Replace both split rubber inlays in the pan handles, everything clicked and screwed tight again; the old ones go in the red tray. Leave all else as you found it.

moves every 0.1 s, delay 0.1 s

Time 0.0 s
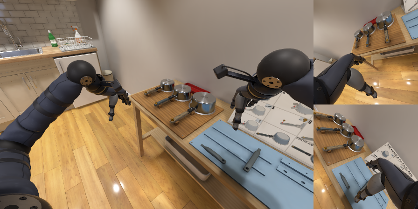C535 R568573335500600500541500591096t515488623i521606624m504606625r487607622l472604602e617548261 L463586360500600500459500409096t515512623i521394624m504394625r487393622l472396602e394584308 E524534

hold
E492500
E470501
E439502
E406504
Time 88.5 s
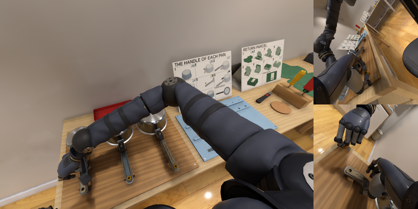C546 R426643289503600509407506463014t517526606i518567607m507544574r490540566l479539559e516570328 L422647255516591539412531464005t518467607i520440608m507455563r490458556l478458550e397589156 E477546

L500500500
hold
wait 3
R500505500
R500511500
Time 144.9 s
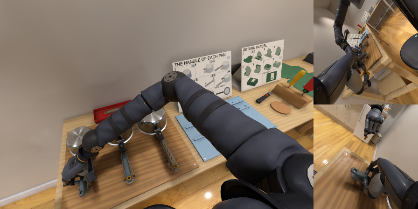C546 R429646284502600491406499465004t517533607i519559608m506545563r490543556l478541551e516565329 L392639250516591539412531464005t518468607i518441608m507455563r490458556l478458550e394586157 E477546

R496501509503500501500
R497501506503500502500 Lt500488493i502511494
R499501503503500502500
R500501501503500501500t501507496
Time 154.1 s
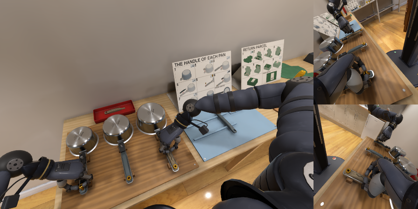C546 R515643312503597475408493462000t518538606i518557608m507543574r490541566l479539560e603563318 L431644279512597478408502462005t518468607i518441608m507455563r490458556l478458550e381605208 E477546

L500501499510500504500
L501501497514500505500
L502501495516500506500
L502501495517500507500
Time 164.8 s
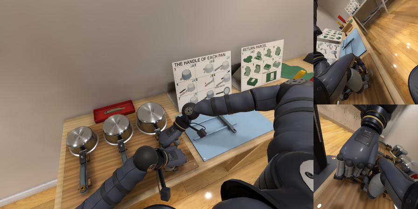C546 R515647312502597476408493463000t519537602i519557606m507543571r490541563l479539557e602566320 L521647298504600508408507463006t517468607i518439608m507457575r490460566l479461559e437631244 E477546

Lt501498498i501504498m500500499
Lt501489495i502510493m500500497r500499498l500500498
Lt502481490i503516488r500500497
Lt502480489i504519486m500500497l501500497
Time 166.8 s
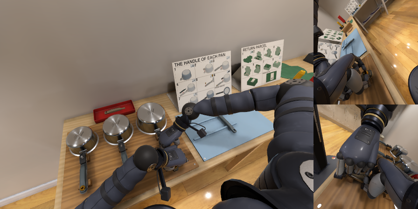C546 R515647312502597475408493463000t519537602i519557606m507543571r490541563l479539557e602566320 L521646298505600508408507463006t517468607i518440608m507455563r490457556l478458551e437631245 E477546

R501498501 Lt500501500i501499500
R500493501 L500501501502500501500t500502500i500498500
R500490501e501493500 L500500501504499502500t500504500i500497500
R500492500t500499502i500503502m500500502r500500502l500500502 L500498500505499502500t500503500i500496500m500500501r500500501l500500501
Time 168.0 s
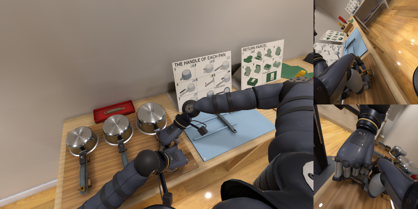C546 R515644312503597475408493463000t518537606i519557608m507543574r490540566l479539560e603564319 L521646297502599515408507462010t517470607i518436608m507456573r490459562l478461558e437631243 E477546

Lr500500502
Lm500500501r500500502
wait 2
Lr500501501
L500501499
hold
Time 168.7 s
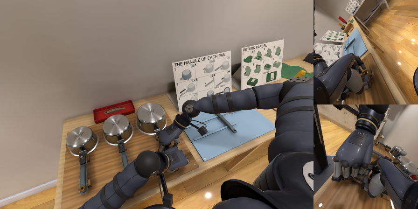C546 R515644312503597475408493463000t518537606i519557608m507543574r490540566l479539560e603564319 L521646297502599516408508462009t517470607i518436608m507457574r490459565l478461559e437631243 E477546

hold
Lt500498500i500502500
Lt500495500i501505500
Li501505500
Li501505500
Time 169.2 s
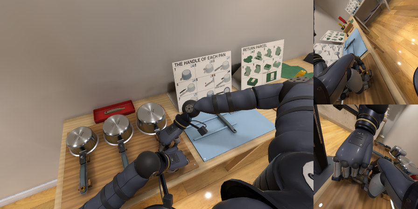C546 R515644312503597475408493463000t518537606i519557608m507543574r490540566l479539560e603564319 L521646297502599516408508462007t517469607i518438608m507457574r490460566l478461559e437631243 E477546

Lt500502499i500501499
Lt501497497i501505497m500500499r500499499
Lt501492495i501509495m500500497r500500497l501500497
Lt502489495i502511494
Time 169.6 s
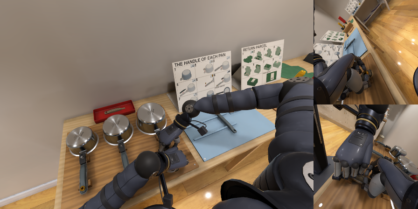C546 R515644312503597475408493463000t518537606i519557608m507543574r490540566l479539560e603564319 L521646297502599516408508462005t517468606i518440608m507457574r490460566l478461559e437631243 E477546

Lt501489495m500500497r500500497
Lt501490495i502511495m500500497r500500497l501499498
Rt500496500i499504500 Lt501494497i501507497m500500497r500500497l501499498
Rt499489501i498511499 L499494500t501495497i501506497m500500497r500500497l500499498
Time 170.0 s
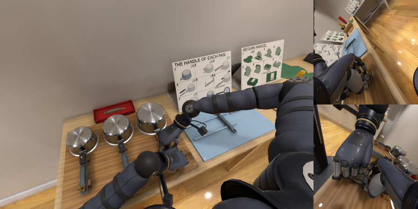C546 R515644312503597475408493463000t518537606i519557608m507543574r490540566l479539560e603564319 L521646297502599516408508462005t517468607i519440608m507456570r490460562l479461556e437631243 E477546

L498488500m500500497r500500497l500500498
Rt500493501i499506500 L495481499m500500497l500500498
Rt500498499 L488479497500500501500m500500497r500499498l500499498
Rt500499499 L472487494501500501500
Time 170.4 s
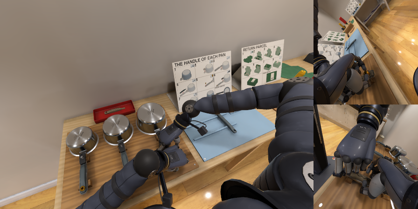C546 R515644312503597475408493463013t517527607i517567607m507543574r490540566l479539560e603564319 L520642297502599516408508462005t518468607i519440608m507456566r490460559l479460553e437630244 E477546

R500500500 L457496491502500501500m500499498r499499498l500499499
L449500489503500501500t500494497i501507497m500499498r499499499l500499499
L448500489503500501500
R500498500503500500500 L449501489502500501500t500492496i501508496r500498499
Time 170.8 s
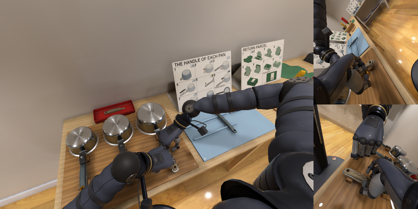C546 R515644312503597475408493463014t517526606i517567608m507543574r490540566l479539560e603564319 L504638294500598519408507463005t518468607i519440608m507455564r490459557l478459551e423629239 E477546

R499496500507500500500 L449501489502500501500t501491495i502509495
R498497500512500500500 L449500489502500502500t501490495i502511494
R497499501515500500500 L449500488503499502500e460481463
R497500501516500500500 L451502482504499502500t501493496i500508496e462478455
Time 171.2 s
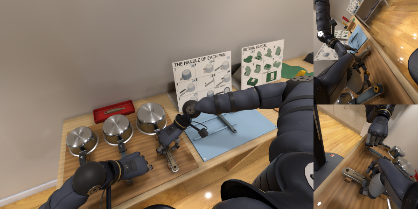C546 R514643312503599485408497462014t517526606i517567608m507543574r490540566l479539560e604562318 L482638289499597523407507463005t517468607i519441608m507455563r490457556l478458551e404624226 E477546

R498501501515500500500 L455504476504500502500t501494497i500506497e462472449
R499501501511500500500 L462511474504500502500
R499500501508500500500 L470518476504499502500t501495497
R499500500 L481522484
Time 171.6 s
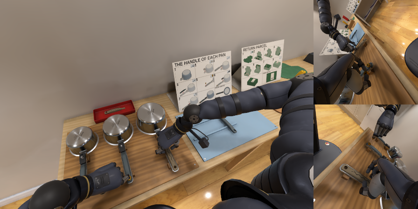C546 R514644314503600505408505462014t517526606i517567608m507543574r490540566l479539560e605560318 L463640281496596529407507463005t517468607i518440608m507455563r490457556l478458551e388613205 E477546

L490520492501500501500
L496512498
hold
hold
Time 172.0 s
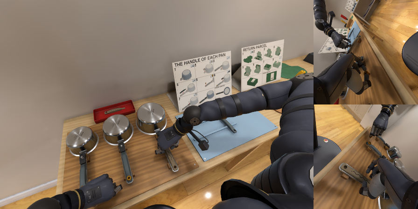C546 R513644314503600509408506462014t517526606i517567608m507543574r490540566l479539560e605560318 L457648276494595531408507462005t518468607i518441608m507455563r490457556l478458551e385607195 E477546

hold
hold
R500505500
R500511500
R500513499
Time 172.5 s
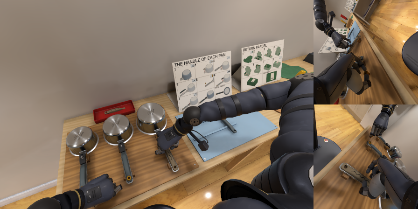C546 R513645314503600508408506462014t517526606i517567608m507543574r490540566l479539560e604560318 L457648276494595531408507462005t518468607i518441608m507455563r490457556l478458551e385607195 E477546

R501511500
R501507499
hold
hold
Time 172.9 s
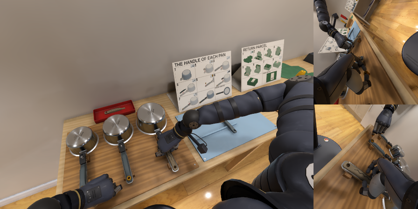C546 R513649314503600508408506462014t517526606i517567608m507543574r490540566l479539560e603562319 L457648276494595531408507462005t518468607i518441608m507455563r490457556l478458551e385607195 E477546

Rt501504500i501496500
R499501501t501505500i501495500
Ri501495500
Rt499499501i500495500
Rt500502499i500496498r500500499
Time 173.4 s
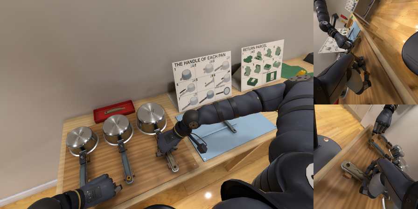C546 R513649314503600509408506462010t518528606i518563608m507543574r490540566l479539560e603562319 L457648276494595531408507462005t518468607i518441608m507455563r490457556l478458551e384607196 E477546

Rt501511496i502489494m500500497r500500497l500500498
Rt502519491i504483489
Rt502521490i504481487m500500497r500500497l501500497
R500501500t502522489i505479487m500500497r500500497
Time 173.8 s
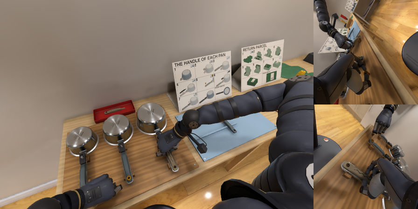C546 R513649314503600509408506462009t518529606i518562608m507543572r490540564l479539558e603562319 L457648276494595531408507462005t518468607i518441608m507455563r490457556l478458551e385607196 E477546

R500500500m500500497l501501497
Rm500500497r500500497 Lt499495497
R500499500m500500497r500500497l500500498
Rm500500497l500500498
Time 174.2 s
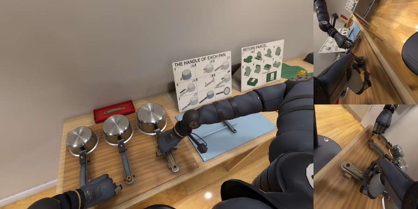C546 R513649314503600509408506462009t518529607i518563609m507543568r491540561l479540555e603562319 L457648276494595531408507462005t518468607i518441608m507455563r490457556l478458551e385607196 E477546

R499499500m500500497r499501497l500500498
Rm500500497l500501498
R500499500m500501498
Rr500501499l500501499
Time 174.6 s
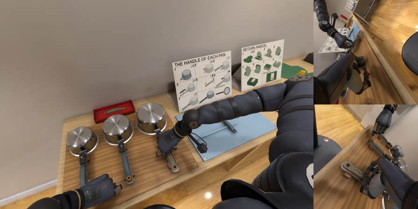C546 R513648314503600509408506462009t518529607i518563609m507543565r490541558l479540552e603562319 L457648276494595531408507462005t517468607i518441608m507455563r490457556l478458551e385607195 E477546

R500500500m500501499r500501499l500501499
Rm500501499r500501499
Rr500501499
Rr500501499
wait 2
R500499500
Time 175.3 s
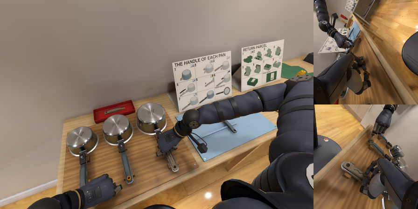C546 R513648314503600509408506462010t518529607i518563609m507545563r490543556l478541551e603562318 L457648276494595531408507462005t517468607i518440608m507455563r490457556l478458551e385607195 E477546

hold
R499498500t502522487
hold
hold
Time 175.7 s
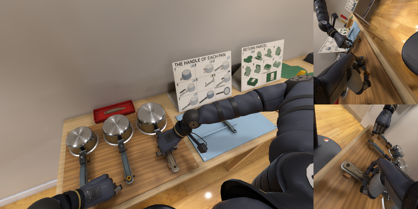C546 R513648314503600509408506462010t518529607i518562609m507545563r490543556l478541551e603562318 L457648276494595531408507462005t517468607i518440608m507455563r490457556l478458551e385607195 E477546

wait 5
Rt501518490i504482489
Rt500507497i501493497
Rt500499500i500501500
Rt500498500i500502500
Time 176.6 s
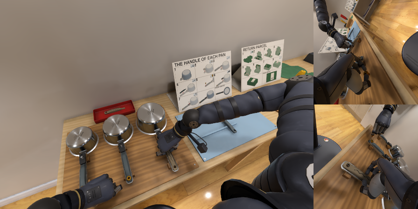C546 R513648314503600509408506462010t518529608i518562609m507545563r490543556l478541551e603562318 L457648276494595531408507462005t517468607i518440608m507455563r490457556l478458551e385607195 E477546

R500500500t500496500i500504500
Rt499495500i499505500
Rt499498500i499505500m500499502r500499502l500499501
R501500500500500501500t500500499i500503499m500499506r500499504l500499503
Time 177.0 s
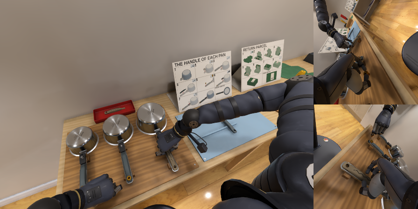C546 R513648314503600509408506462015t518525608i517566609m507545563r490543556l478541551e603562319 L457648276494595531408507462005t517468607i518440608m507455563r490457556l478458551e385607195 E477546

R503499500498500504500t500502499i500501499
R504498501497500508500m500500506r500499506l501499505
R503499502498500506500i500499500m500500506r500500504
Rr500500504l500500503
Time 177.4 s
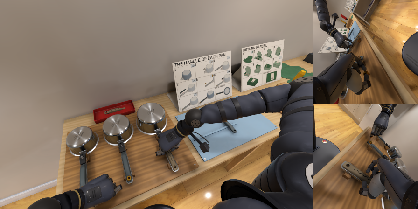C546 R514647314497600506407500462016t517526607i517568608m507544569r490541560l478540555e606562316 L457648276494595531408507462005t517468607i518440608m507455563r490457556l478458551e385607195 E477546

R500500500r500500502l500500502
Rm499500501r500500502l500500502
hold
Rm500500501r500499501
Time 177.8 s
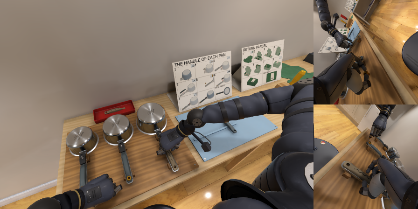C546 R514647314495600506407498462014t517526607i517568608m506544574r490541565l478540559e607563315 L457648276494595531408507462005t517468607i518440608m507455563r490457556l478458551e385607195 E477546

Rr500499501l501499501
hold
Rt500504500i500495500
R499500500t501505500
R499501500i501494500
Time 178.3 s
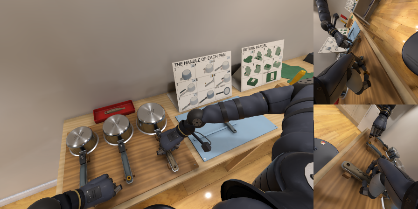C546 R514647314495600506407498462012t517528607i517565608m506544574r490540566l479539560e607563315 L457648276494595531408507462005t517468607i518440608m507455563r490457556l478458551e385607195 E477546

Ri501494500
Rt500502500i501494500
Rt499499499i500498499
Rt500504497i501495496m500500498r500500498l500501498
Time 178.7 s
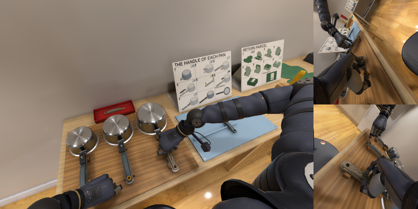C546 R514647314495600506407498462007t518530607i518561609m507544574r490540566l479539560e607563316 L457648276494595531408507462005t517468607i518440608m507455563r490457556l478458551e385607196 E477546

Rt501508495i502491494m500500497r500500497l500500497
Rt501510495i502490494m500500497
Rt501511495i502488494m500500497r500500497l501500497
Rm500500497r500500497
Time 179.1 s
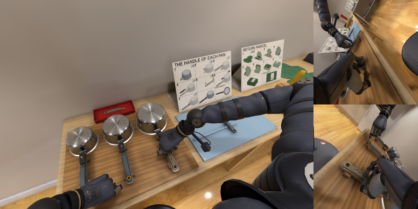C546 R514648314495600506407498462007t518531606i518561608m507544571r490540563l479539557e607563316 L457648276494595531408507462005t517468607i518440608m507455563r490457556l478458551e385607195 E477546

R500500500499500501500m500500497l501501498
R500499500498500500500m500500497r500500497l500500498
R500497500497500499500
R499496501497500499500m500500497r500501497l500500498
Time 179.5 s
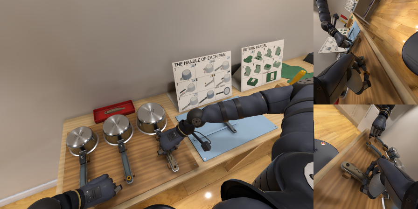C546 R514647314495600504407497462007t518531607i518561609m507544567r490540560l479539554e607563315 L457648276494595531408507462005t517468607i518440608m507455563r490457556l478458551e385607195 E477546

R499496501496500498500
R500496500496500498500m500500497l500501498
R500496499496500499500r499501498
R502496495
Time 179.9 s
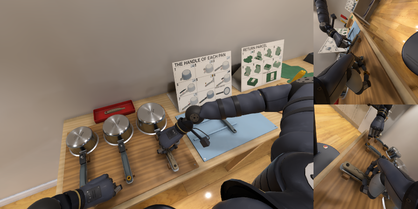C546 R514646314498600498407497462007t518531607i518561609m507544564r491541557l479540552e606562316 L457648276494595531408507462005t517468607i518440608m507455563r490457556l478458551e385607195 E477546

R504497490498500499500i502488493m500501499r499501499l500501499
R506497486
R506497485
R504498490
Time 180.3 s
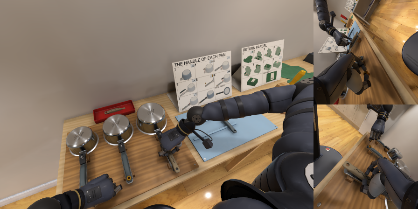C546 R515644309498600496407497462007t518531607i518561609m507545563r490542556l478541551e607562315 L457648276494595531408507462005t517468607i518440608m507455563r490457556l478458551e385607195 E477546

hold
hold
hold
R498487501500501500500
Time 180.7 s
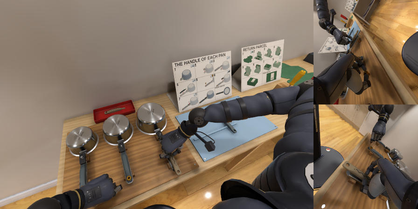C546 R516644308498600496407497462007t518531607i518561609m507545563r490542556l478541551e609562314 L457648276494595531408507462005t517468607i518440608m507455563r490457556l478458551e385607195 E477546

R495474504501503500500
R484471514501509500500e496488505
R474475524501515499500e486489514
R467480530501518499500e480490519
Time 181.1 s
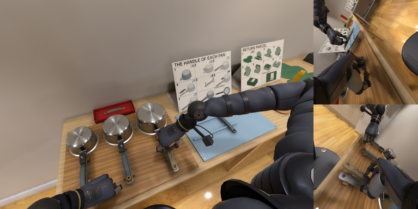C546 R511635312498600497404497471007t518531607i518561609m507545563r490542556l478541551e609559314 L457648276494595531408507462005t517468607i518440608m507455563r490457556l478458551e384607196 E477546

R466485532502519499500e476491520
R466490531502520499500
R466494530502520499500
R466497530502519500500
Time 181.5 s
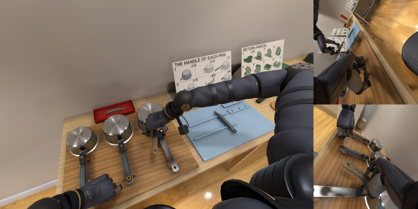C546 R497629325500600499400500499007t518531607i518561608m507545563r490542556l478541551e598555322 L457648276494595531408507462005t517468607i518440608m507455563r490457556l478458551e385607195 E477546

R466500531502519499500
R467501531501520499500
R466501531502520499500
R466501531502520499500e462504514
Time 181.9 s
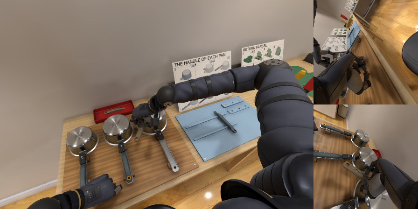C546 R483629338501600501404501527007t518531607i518561608m507545563r490542556l478541551e585557330 L457648276494595531408507462005t517468607i518440608m507455563r490457556l478458551e385607195 E477546

R466501530502519498500
R467500531502519498500
R467501531502520499500
R467501531502520499500
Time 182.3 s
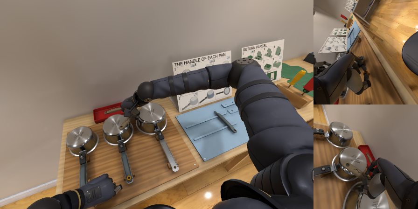C546 R469629352504600502415503553007t518531607i518561608m507545563r490542556l478541551e568558336 L457647276494595531408507462005t517468607i518440608m507455563r490457556l478458551e385607196 E477546

R467501530502519498500e454504503
R466501531502519498500e452501500
R466502531502519498500e450503497 Le500501500
R467506530501520498500e449508493
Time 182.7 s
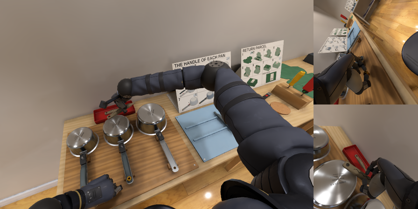C546 R454630365507600502434503575007t518531607i518561608m507545563r490542556l478541551e548562337 L457649276494595531408506462005t517468607i518440608m507455563r490457556l478458551e385607195 E477546

R467510530501519498500e447511488
R470518529501517499500e445515484
R474527525501515499500
R483529516501511499500
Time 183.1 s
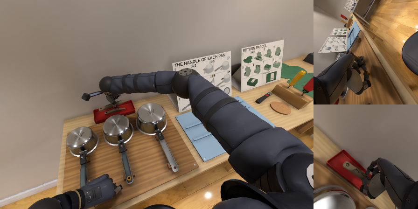C546 R441635378510600500456504590007t518531607i518561608m507545563r490542556l478541551e525565333 L457648276494595531408507462005t517468607i518441608m507455563r490457556l478458551e385607195 E477546

R493526506
R500517502
hold
R501501500
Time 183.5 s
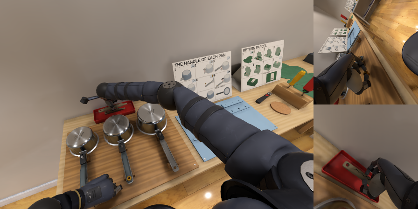C546 R438644380511599500462504592007t518531607i518561608m507545563r490542556l478541551e514572326 L457648276494595531408507462005t517468607i518441608m507455563r490457556l478458551e385607195 E477546

hold
hold
hold
R501500500
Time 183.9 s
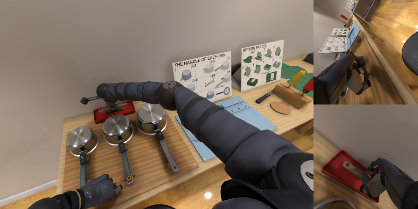C546 R438644380511599501462504592007t518531607i518561608m507545563r490542556l478541551e514573326 L457648276494595531408507462005t517468607i518441608m507455563r490457556l478458551e385607195 E477546

hold
hold
R500506500
R501515500e498514496
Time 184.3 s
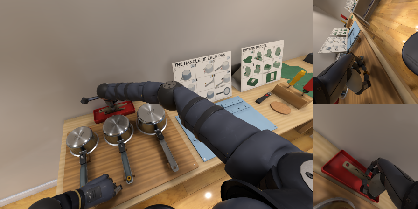C546 R438644380511599501462503592007t518531607i518561608m507545563r490542556l478541551e514573326 L457648276494595531408507462005t517468607i518440608m507455563r490457556l478458551e385607195 E477546

R501519500500501499500e496519492
R501519500e496519491
R500517500
R500515500
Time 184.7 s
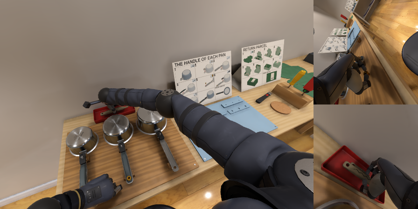C546 R438651380512599500463504593007t518531607i518561608m507545563r490542556l478541551e512579324 L457648276494595531408507462005t517468607i518440608m507455563r490457556l478458551e385607195 E477546

R500509499
hold
hold
hold
R500504500t500507496i502492496r500501500
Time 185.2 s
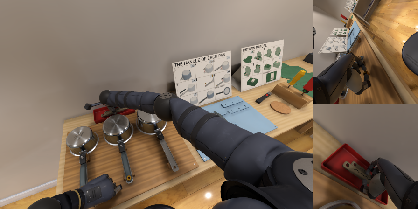C546 R438654381511599500463504593007t518531607i518561608m507545563r490542556l478541551e511581322 L457648276494595531408507462005t517468607i518441608m507455563r490457556l478458551e385607196 E477546

R500502500t500501499i500499499r500501500
R500493500t500499500i500501500r500499500
R501482500t500497500i499503500r500499500
R501477500t500495500i499505500m500500501l500500501
